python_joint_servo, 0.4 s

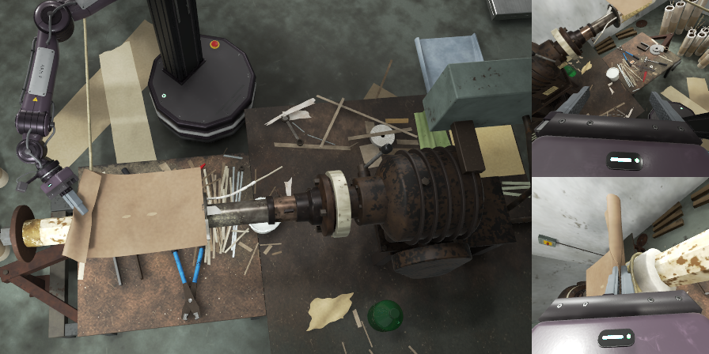R joints 92 106 -108 52 -12 42 -42, 371 -851 634, 89 -16 -43, -45 -45 -77, 3. L joints 78 61 -50 132 -66 14 -101, 411 45 752, 24 -71 -66, -97 -12 -23, 110. Torso joints 778. Camera 964 -882 2060, -17 29 -94, 78 62 5
right.servo_j([1.604, 1.853, -1.892, 0.908, -0.210, 0.739, -0.736])
right.gripper.move(0.003)
left.servo_j([1.359, 1.068, -0.872, 2.305, -1.146, 0.239, -1.756])
left.gripper.move(0.110)
torso.move(0.778)

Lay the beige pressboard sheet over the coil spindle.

right.servo_j([1.613, 1.820, -1.925, 0.820, -0.192, 0.812, -0.731])
right.gripper.move(0.000)
